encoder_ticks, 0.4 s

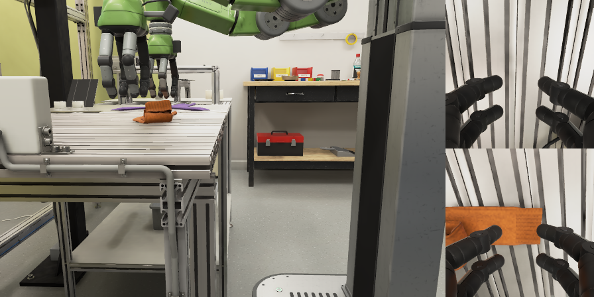R joints -16 -20 85 43 128 137 -118, 477 -85 865, 0 0 -100, -15 -99 0, 36, tips 18 -26 146, 18 26 147, -18 26 147, -18 -26 146. L joints 9 -25 84 54 59 -147 -39, 464 257 881, 0 0 -100, -1 100 0, 37, tips 19 26 146, 18 -26 147, -18 -26 146, -18 27 146. Torso joints 672. Base. Camera 276 848 891, 4 -98 -19, -100 -4 -1
1869,1820,3012,2533,3507,3609,710,36,18,-26,146,18,26,147,-18,26,147,-18,-26,146,2146,1761,3002,2661,2724,372,1607,37,19,26,146,18,-26,147,-18,-26,146,-18,27,146,672,0,0,2048

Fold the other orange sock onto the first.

1868,1847,2909,2559,3564,3515,774,36,18,-27,146,18,26,147,-18,27,147,-18,-26,147,2146,1761,3002,2661,2724,372,1607,37,19,27,147,18,-27,146,-18,-26,146,-18,27,146,672,0,0,2048
